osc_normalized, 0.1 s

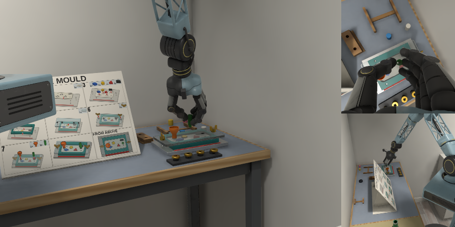R 815 -150 905, 47 8 -88, 29 -96 7, 11, tips 0 -16 175, 30 13 177, 0 18 178, -30 13 177. Camera -428 -617 1198, 90 39 -21, 39 -92 -5

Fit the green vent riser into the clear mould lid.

[0.000, -0.052, -0.012, 0.024, -0.044, -0.119, 1.00, 0.000, 0.000, 0.000, 0.000, 0.000, 0.000, 0.000, 0.000, 0.000, 0.000, 0.000, 0.000]
